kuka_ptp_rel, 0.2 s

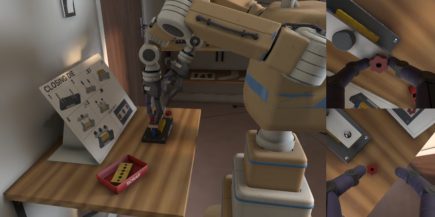R joints 120 22 -122 126 -54 -19 -123, 417 -154 891, 45 14 -88, 63 -75 20, 44, tips 0 -30 146, 0 30 146. L joints 113 -8 -121 74 -62 28 122, 428 53 870, 0 0 -100, -63 78 0, 25, tips 0 18 146, 0 -23 146. Torso joints 438. Base. Camera 211 862 1301, 20 -88 -43, -98 -20 -4

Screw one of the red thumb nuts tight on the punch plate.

R: GRIP(43.4)
L: PTP_REL {A1 1.93, A2 -0.91, A3 -4.03, A4 0.57, A5 4.86, A6 2.94, A7 -21.65}
L: GRIP(10.3)
